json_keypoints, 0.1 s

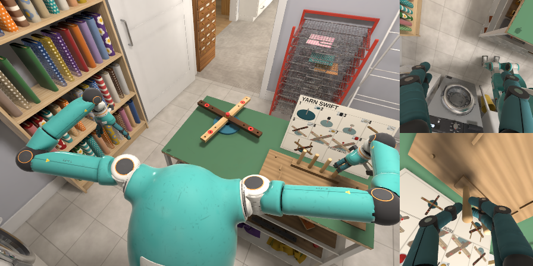R 368 -626 113, 17 11 -98, -50 87 2, 10, tips 0 -15 146, 12 12 147, -12 12 147. L 301 428 210, 0 0 -100, 0 -100 0, 126, tips 0 75 145, 12 -74 147, -12 -74 147. Base. Camera -248 -149 955, 64 17 -75, 21 -98 -5
{"right": {"points": [347.7, -639.8, 230.4, 375.1, -639.1, 112.6, 360.2, -613.1, 113.1], "thumb": [0.0, -15.3, 145.8], "index": [11.5, 11.7, 146.7], "middle": [-11.5, 11.7, 146.6]}, "left": {"points": [300.9, 427.8, 330.3, 301.1, 354.7, 210.3, 300.9, 500.8, 210.3], "thumb": [0.0, 75.1, 145.4], "index": [11.5, -74.1, 146.5], "middle": [-11.5, -74.1, 146.5]}, "base": [0.0, 0.0, 0.000]}

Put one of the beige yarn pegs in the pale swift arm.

{"right": {"points": [347.8, -639.9, 230.3, 372.7, -634.8, 112.6, 362.7, -617.5, 112.9], "thumb": [0.0, -0.3, 138.7], "index": [11.5, 0.8, 141.7], "middle": [-11.5, 0.8, 141.6]}}
